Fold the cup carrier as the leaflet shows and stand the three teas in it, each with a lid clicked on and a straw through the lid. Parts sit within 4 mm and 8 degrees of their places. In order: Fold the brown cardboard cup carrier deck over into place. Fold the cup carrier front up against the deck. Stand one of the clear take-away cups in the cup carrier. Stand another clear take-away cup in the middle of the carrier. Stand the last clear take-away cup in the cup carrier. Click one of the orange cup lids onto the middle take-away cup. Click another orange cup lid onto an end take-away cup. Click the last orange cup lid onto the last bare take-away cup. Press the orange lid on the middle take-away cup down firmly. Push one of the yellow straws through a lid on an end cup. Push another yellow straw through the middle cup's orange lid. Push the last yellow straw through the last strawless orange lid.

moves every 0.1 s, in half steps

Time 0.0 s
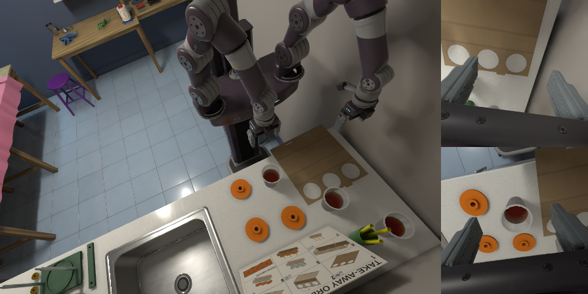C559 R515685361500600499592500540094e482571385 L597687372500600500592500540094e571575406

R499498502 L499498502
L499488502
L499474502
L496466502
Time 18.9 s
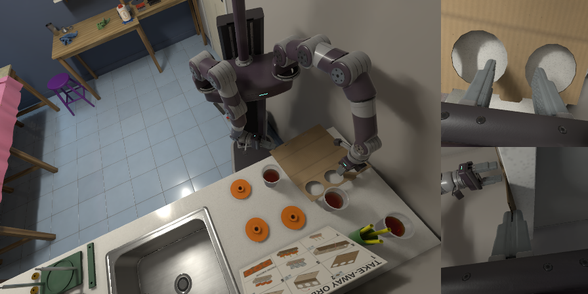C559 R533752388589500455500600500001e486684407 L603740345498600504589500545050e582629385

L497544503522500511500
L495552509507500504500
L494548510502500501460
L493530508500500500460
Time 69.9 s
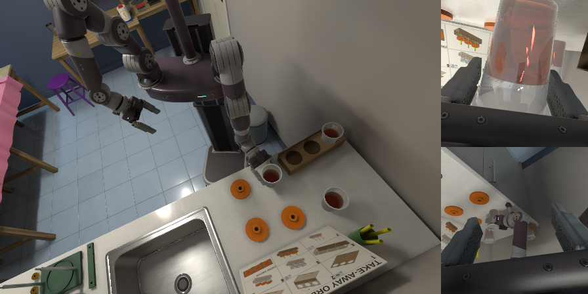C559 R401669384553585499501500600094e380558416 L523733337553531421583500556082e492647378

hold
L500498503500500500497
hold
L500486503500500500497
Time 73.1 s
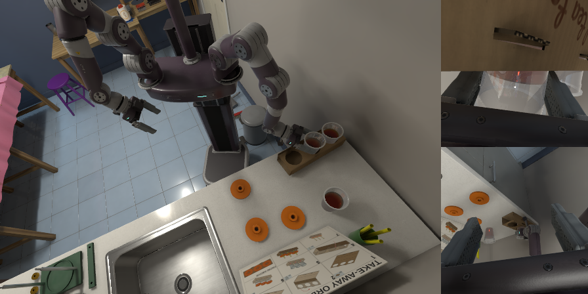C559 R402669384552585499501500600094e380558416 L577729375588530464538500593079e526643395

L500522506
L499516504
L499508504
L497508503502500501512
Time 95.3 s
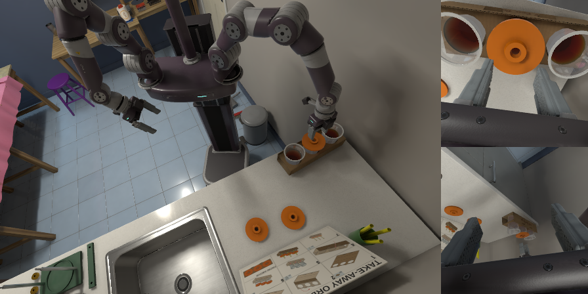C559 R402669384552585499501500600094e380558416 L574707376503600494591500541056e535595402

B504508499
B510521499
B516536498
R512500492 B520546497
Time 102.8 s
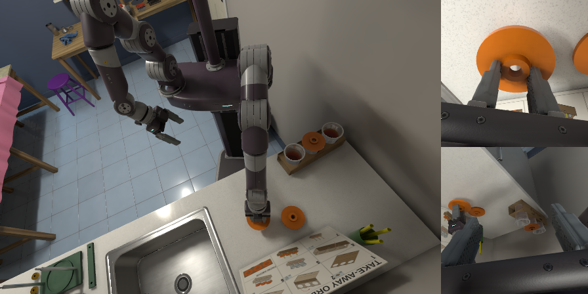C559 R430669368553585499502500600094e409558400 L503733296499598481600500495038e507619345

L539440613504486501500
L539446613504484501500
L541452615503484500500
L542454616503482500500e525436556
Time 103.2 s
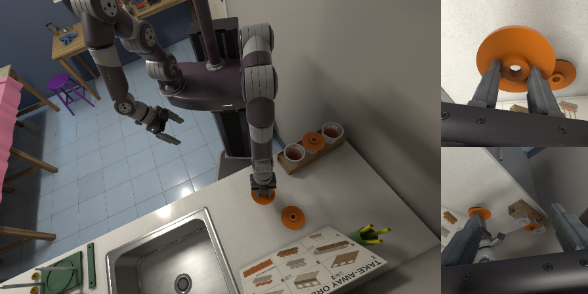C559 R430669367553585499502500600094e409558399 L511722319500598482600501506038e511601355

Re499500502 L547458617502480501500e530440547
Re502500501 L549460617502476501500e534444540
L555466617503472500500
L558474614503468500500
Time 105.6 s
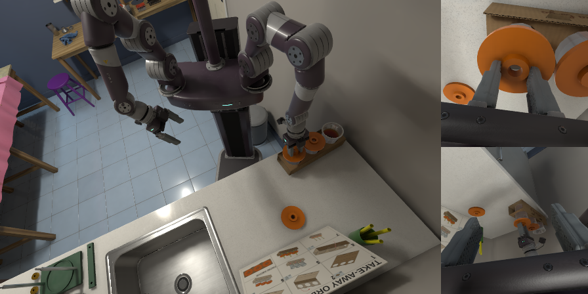C559 R430669368553585498502500600094e409559399 L550721362508599485592499540037e544595373

L500494500
L500486500499500504500
L504490501499500507500
L506500502499500510500
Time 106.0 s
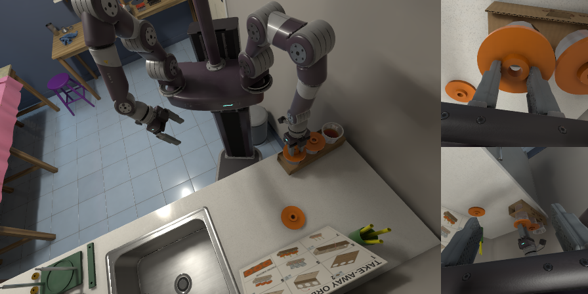C559 R431669367552585499502500600094e409559399 L550720362505599484592502540037e545593374

L506510502
L503512503500500503500
L500508503
L499502502
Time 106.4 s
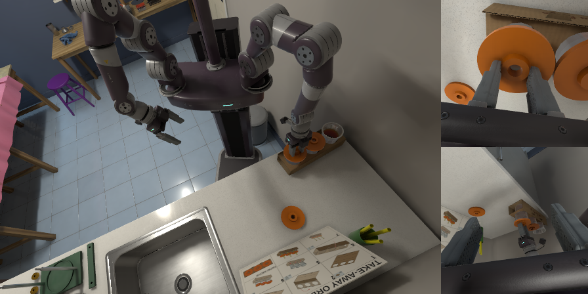C559 R431669368552585498502500600094e409559399 L551722363502599485591505540037e548595374

hold
hold
L499512502
L499520502
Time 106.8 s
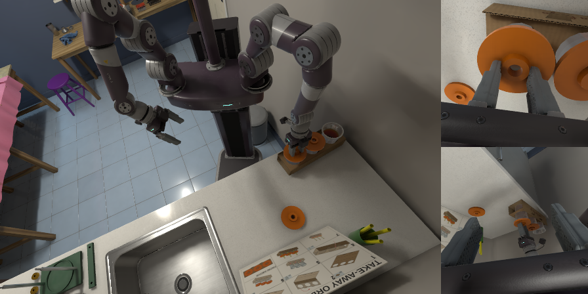C559 R430669368553585498502500600094e409559399 L551722362502599484591505540037e548596373

L499520502
L499518502
L499508502
L499498502
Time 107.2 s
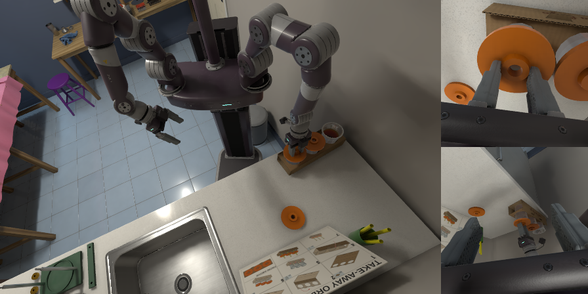C559 R430669368553585498502500600094e409559399 L551722362502599484591504540037e548596373

L499492502
L499486502
L499480502
L497480503
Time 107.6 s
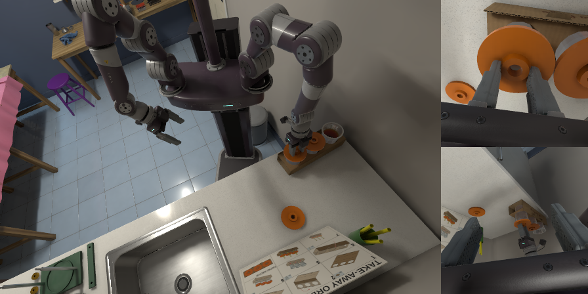C559 R431669367552585499502500600094e409559400 L551720362502599484591505540037e548594374

L497486503
hold
hold
hold
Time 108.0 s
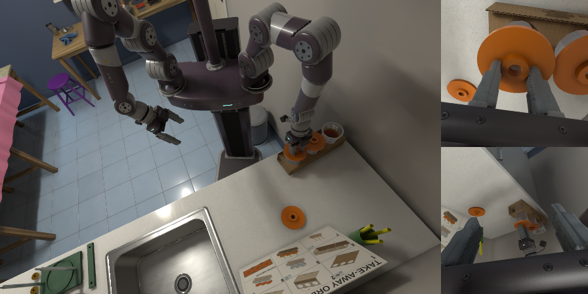C559 R431669367552585499502500600094e409559400 L551719362502599484591505540037e548592374

L497502503
L496508505
L497514503
L499514502
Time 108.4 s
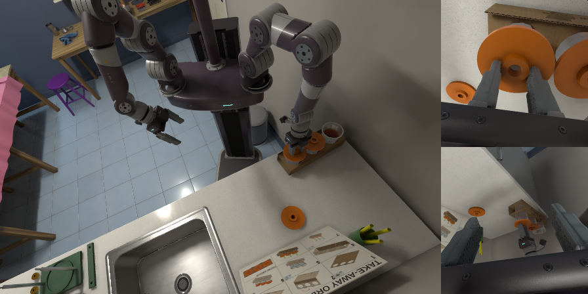C559 R431669368552585499502500600094e409559400 L551721363502599484591505540037e548595374

L499508502
L499502502500500500519
hold
hold
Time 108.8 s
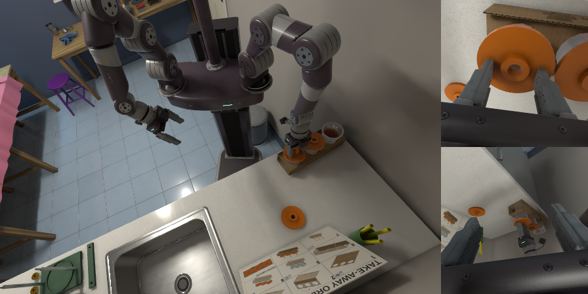C559 R430669368552585499502500600094e409559399 L551722362502599485591505540056e548596373

hold
hold
hold
L497474500
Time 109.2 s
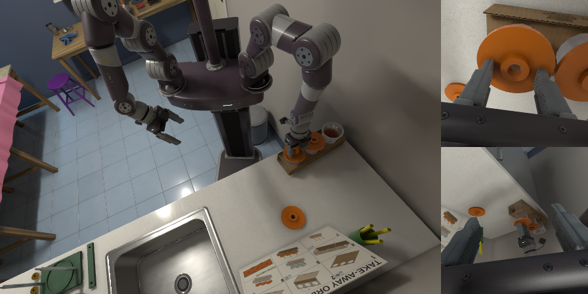C559 R430669368552585499502500600094e409559399 L551722362502599485591505540056e548596373

L497450495501504498504
L496446470504512493500
L490460444509520489500
L484484412509522492500
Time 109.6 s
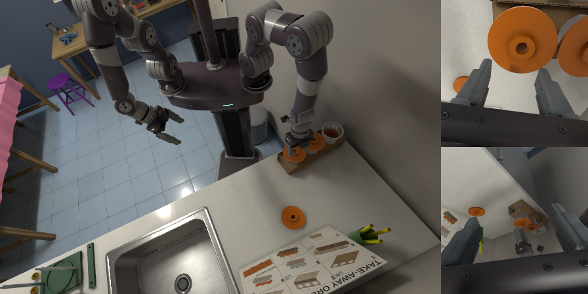C559 R431669368552585498502500600094e409559399 L550713356505599488594499533060e540587374

L480508401504518498500
L484520420502510501500
L491518447500506503500
L495514464499504502500
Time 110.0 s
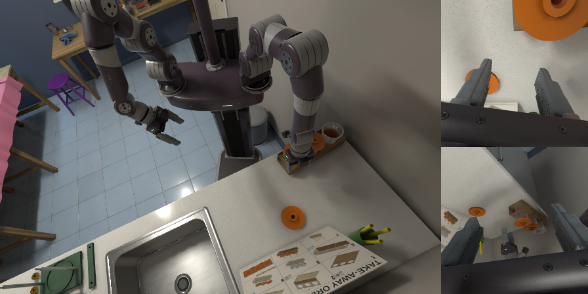C559 R430669367552585499502500600094e409559400 L547715339505599491597498524060e537590361

L492512469
Re502500501 L492510469499502502500e502512462
Re502502501 L492510467e501510459
L492514467500502500500
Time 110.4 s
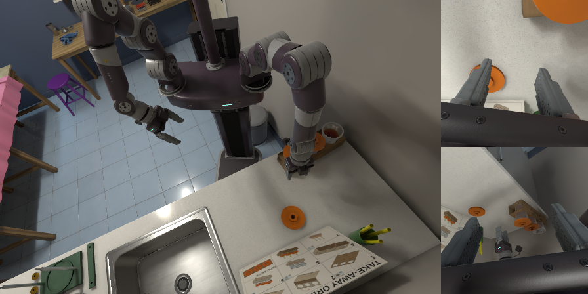C559 R430669368553585498502500600094e409559400 L546718331504599491597498523060e537594351

L492516464500502500500
L492514464499502502500
L493514465499502502500
L492514464
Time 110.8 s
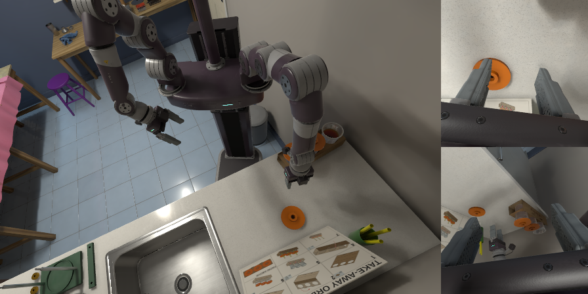C559 R430669367552585499502500600094e409559400 L545721324504600491598498521060e536598349

L490520454500502503500
L487536430
L484552412502502501500
L481560406502500501500
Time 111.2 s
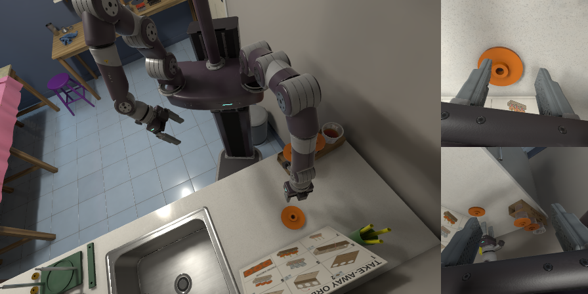C559 R430669368552585498502500600094e409559400 L542729310502600492598500520060e533609343

L483562416
L489560440499498502500
L493548465499496502500
L496524486
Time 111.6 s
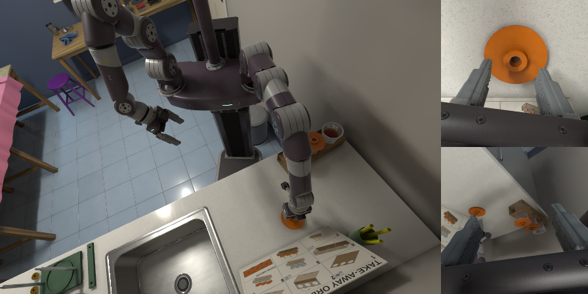C559 R430669367552585498502500600094e409559400 L540742296501600494598500522060e530627339

hold
L500498503
L500498503498500499500
hold
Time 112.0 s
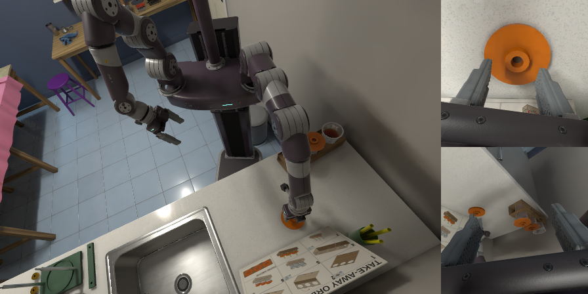C559 R430669368552585499502500600094e409559400 L540742296501600493597500522060e530628339

hold
L503516503
L506534502
L505540504
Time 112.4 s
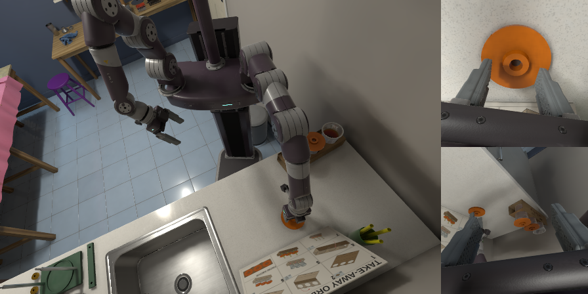C559 R430669367552585499502500600094e409559400 L540746296501600493597500522060e530632339

L502530501
L499518502
hold
hold
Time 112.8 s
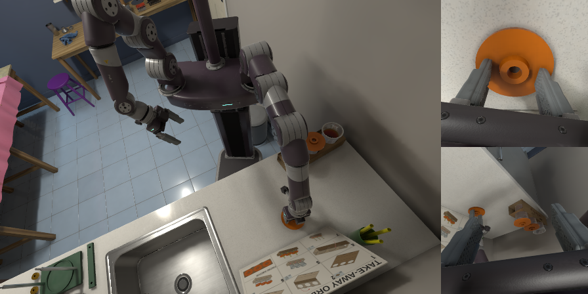C559 R430669368552585498502500600094e409559400 L541750296502600493597500522060e530636339

L499502504500500500460
L499502504500500500460
L499502504500500500460
L500504503500500500490
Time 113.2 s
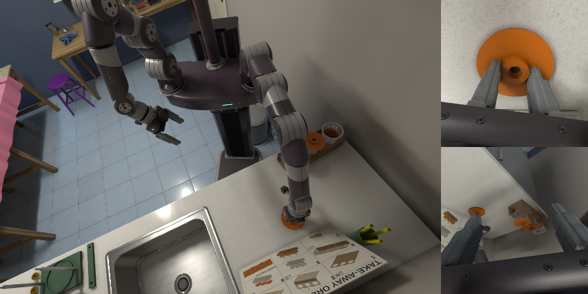C559 R430669368553585499502500600094e409559400 L541750296501600493597500522038e530636339

L500504503500500500490
L500504503501500498490
hold
hold
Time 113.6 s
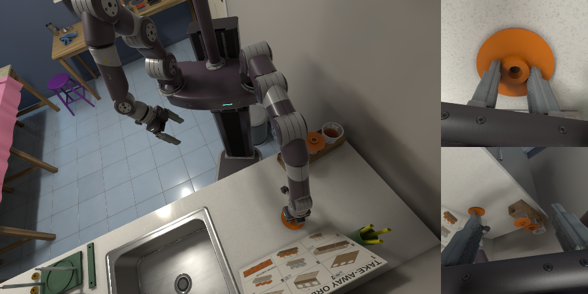C559 R430669368553585498502500600094e409559400 L541750296501600493598500522038e530636339

hold
hold
L500478506
L502450510
L510422522498498499500
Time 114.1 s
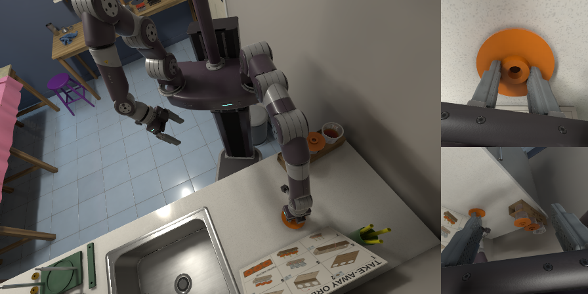C559 R431669367552585499502500600094e409559400 L541746296502600493597500522038e530631339

L521408542500494500500
L532410567500490500500
L543420585503486500500
L548434597503484500500
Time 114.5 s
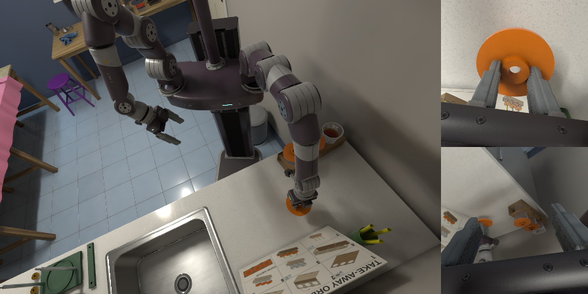C559 R430669368553585499502500600094e409559400 L547728309503600492596500529038e536609344

L553444601503480500500
L554452605503478500500
L556458609503476500500
L556462609503472500500
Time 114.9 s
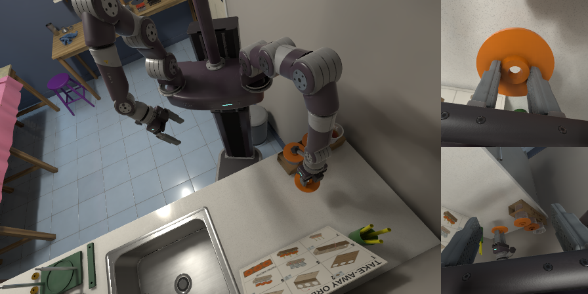C559 R431669367553585499502500600094e409559400 L558719330504600493590500543038e545595354

L556468612501470498500
L559472612500466500500
L559476612500464500500
L560482608502464501500
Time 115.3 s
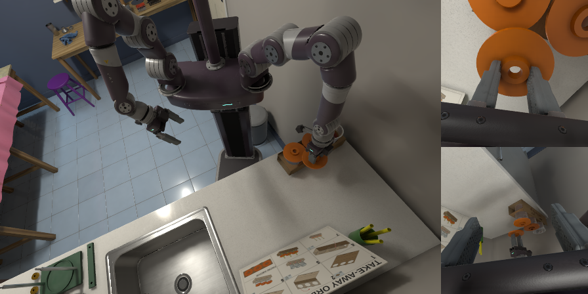C559 R431669368553585499502500600094e409559400 L569713353505600494578500563038e556588367

L561488606502462501500
Re498500499 L556496591502466501500e539498574
Re498500499 L545500571500474500500e527504560
L527498539500484500500e515504537
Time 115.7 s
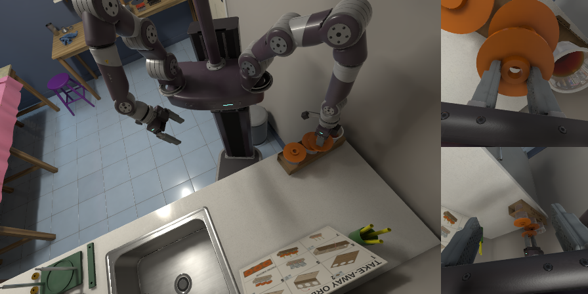C559 R431669368552585499502500600094e409559400 L579713372506600496561500579038e565588381

Le503500515
L504496501
hold
hold
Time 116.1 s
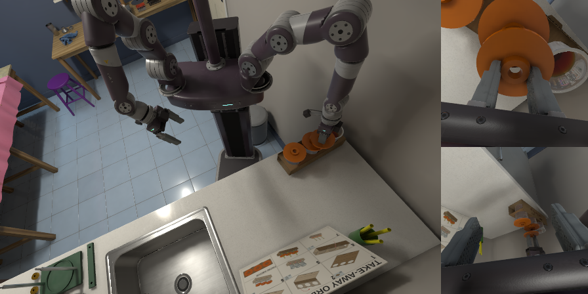C559 R431669367552585499502500600094e409559399 L581713373506600496559500581038e566588383

hold
hold
hold
Re498500499 L519502521e503508524
Re498500499 L540506540e512514545
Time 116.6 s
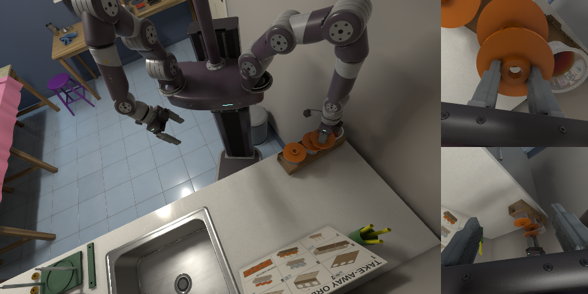C559 R431669367552585499502500600094e409559399 L584714376506600497559499581038e568589387

Re498500499 L550508549e518516553
L553506549
L550508549
L543512545
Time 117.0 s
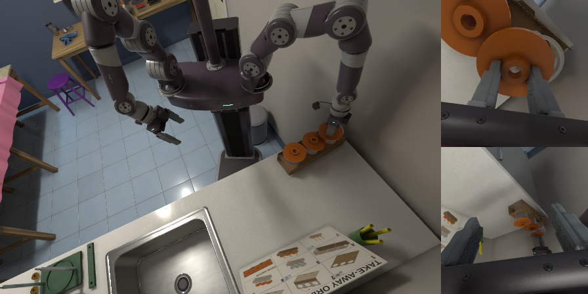C559 R431669368552585498502500600094e409558399 L594715385505600496559500581038e571592395

L528518529
L511524515
L500526506
L497522503
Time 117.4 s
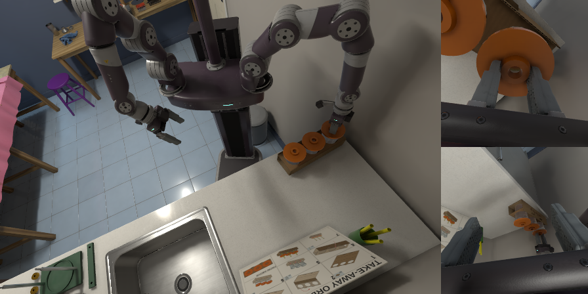C559 R431669368552585498502500600094e409558399 L597720389506600496559500581038e575596397

L499512502
hold
hold
L496508502
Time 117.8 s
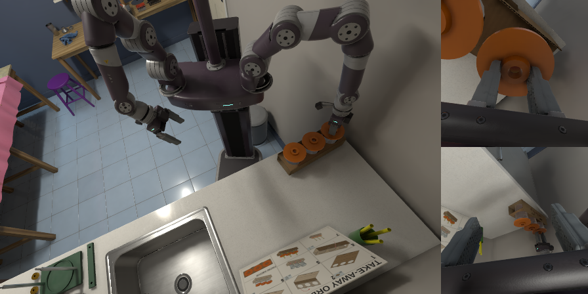C559 R431669368552585498502500600094e409558399 L598722389506600496559500581038e575598397

L496516502
L496518502
L496514502
L496506502
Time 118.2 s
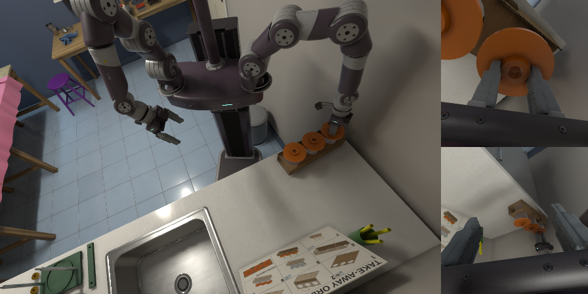C559 R430669368553585498502500600094e409559399 L598722389507600496559500581038e575599397

L496498502
L497490500
L497484500
L496480502
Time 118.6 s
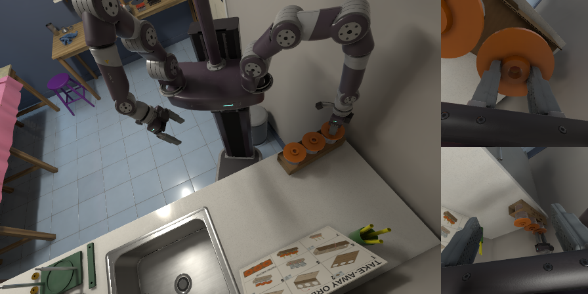C559 R431669367552585499502500600094e409559399 L598721389506600496559500581038e575597397

L496480502
hold
L499494502
L499496502
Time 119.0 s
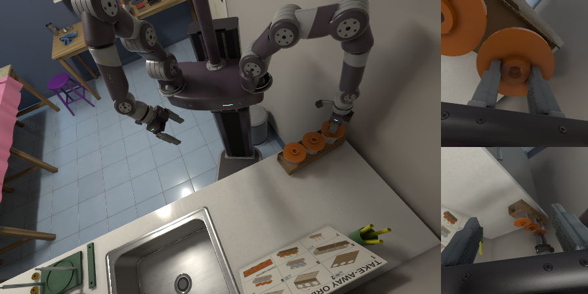C559 R431669368552585498502500600094e409558399 L597719389506600496559500581038e574595397

hold
hold
L496502502
L493508502
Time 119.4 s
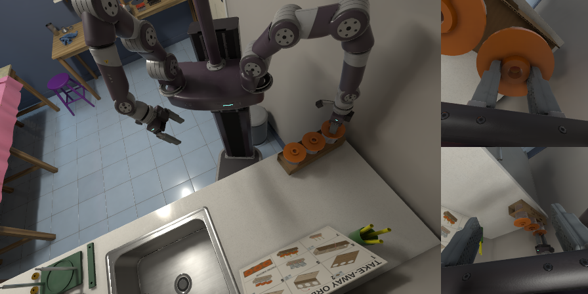C559 R431669368552585499502500600094e409558399 L597719389506600496559500581038e574595397

L494514500
L497514500
L499508502
L497502503500500500518
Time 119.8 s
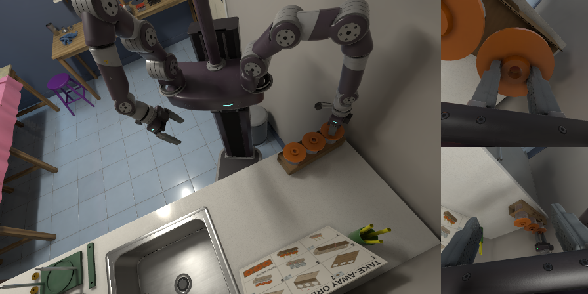C559 R431669368552585499502500600094e409558399 L597722389506600496559500581038e575598397

L495500503500498500500
hold
hold
hold
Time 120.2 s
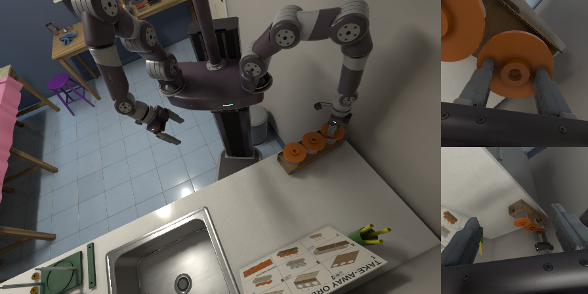C559 R431669368552585498502500600094e409558399 L597722389506600496558500581056e575598397

hold
hold
hold
hold
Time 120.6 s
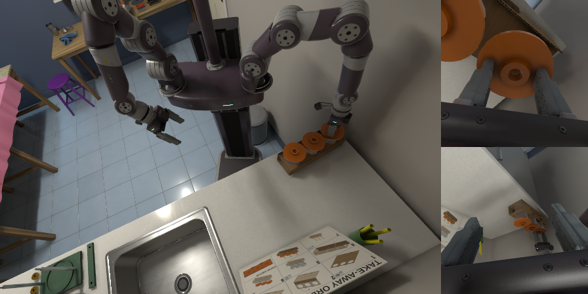C559 R431669368552585499502500600094e409558399 L597723389506600496558500581056e575598397

L497498500
hold
hold
hold
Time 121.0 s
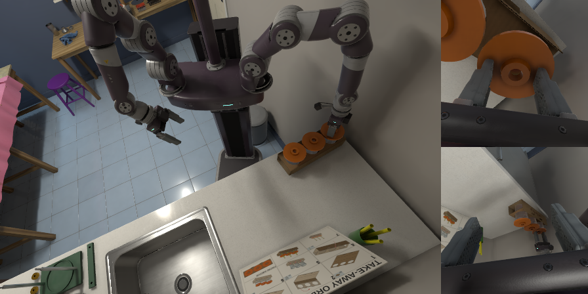C559 R431669368552585498502500600094e409558399 L597723389506600496558500581056e575598397

L496472502
L490446499500496500504
L469436489498478499500
L445446478498460496500
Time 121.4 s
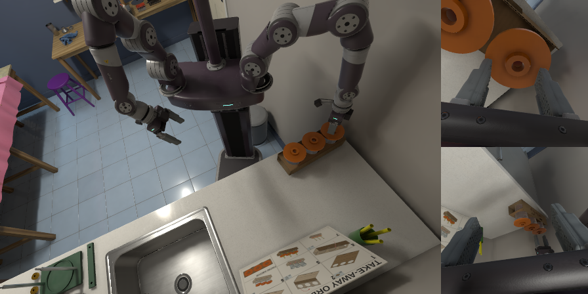C559 R431669368552585498502500600094e409558399 L594714388507600496553500585060e571590397

L422468464495448496500e463458457
Re500498500 L410492457494444498500e468482446
L419514462495452496500
L440526472501464493500
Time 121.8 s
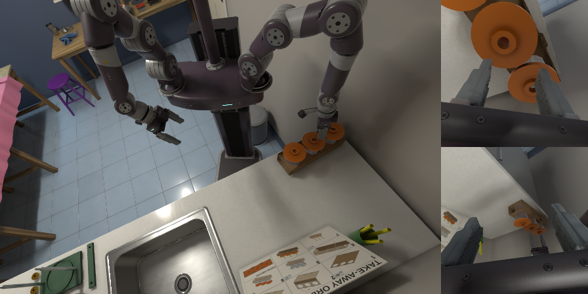C559 R430669368552585499502500600094e409558399 L578712380511599496519501598060e564586386

L466518487502480494500
hold
hold
hold
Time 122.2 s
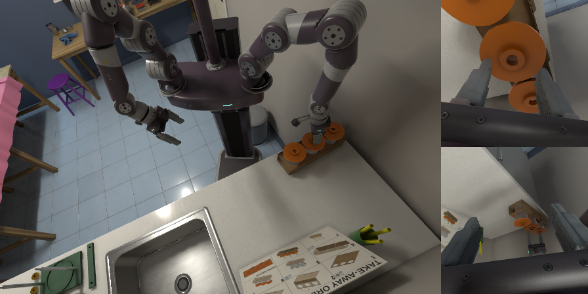C559 R431669367552585499502500600094e409558399 L574714378514599499510500599060e562588381

L499498502
L498500499
L501512496
L502524494
